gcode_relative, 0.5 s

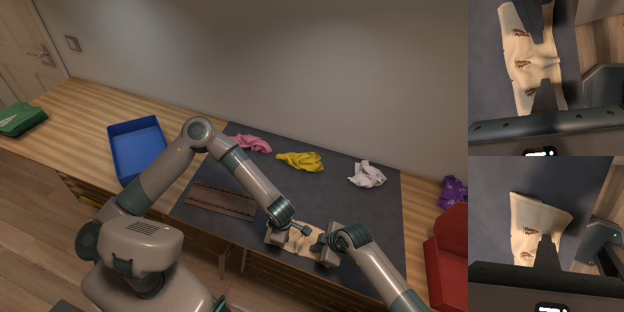R 478 -328 923, 17 23 -96, -97 -14 -20, 0. L 461 -222 920, 23 -17 -96, -97 -14 -20, 0. Base. Camera -1 -242 1820, 59 33 -74, 52 -85 3

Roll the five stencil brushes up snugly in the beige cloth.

T1 G91 G1 X0.2 Y-5.9 Z-1.9 A0.0 B0.0 C0.0 S0.1
T2 G91 G1 X-0.8 Y6.4 Z-2.6
